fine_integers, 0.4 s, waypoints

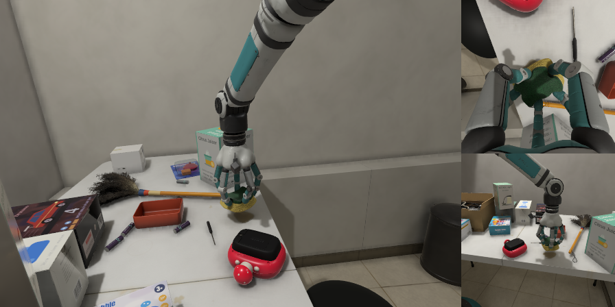R 483 -507 814, 0 0 -100, 77 -63 0, 55, tips 0 -33 147, 39 -13 148, 21 30 148, -21 30 147, -39 -14 148. Camera 319 89 1129, 27 -91 -30, -96 -27 -6
48300,-50725,81406,28362,13429,-52,5527,0,-3264,14704,3885,-1338,14780,2127,3046,14763,-2120,3048,14747,-3944,-1374,14774

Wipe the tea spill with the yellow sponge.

48328,-50590,81478,28362,13432,-53,4027,0,-3094,14686,3320,-1046,14647,1880,2660,14633,-1907,2686,14637,-3403,-1122,14648
